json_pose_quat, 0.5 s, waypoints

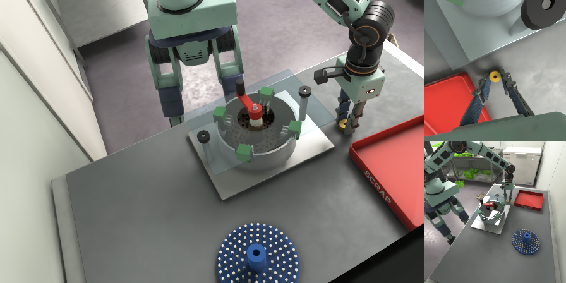R 506 374 887, 0 1 -100, -98 -17 0, 28. Base. Camera 1020 76 1578, -60 -5 -80, 11 98 -14
{"arm": {"position": [0.506, 0.374, 0.887], "rotation": [0.002, -0.766, 0.643, 0.001], "gripper": 0.028}, "base": [0.000, 0.000, 0.000]}

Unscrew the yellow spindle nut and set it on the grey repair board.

{"arm": {"position": [0.506, 0.374, 0.883], "rotation": [0.001, -0.766, 0.643, 0.001], "gripper": 0.044}}
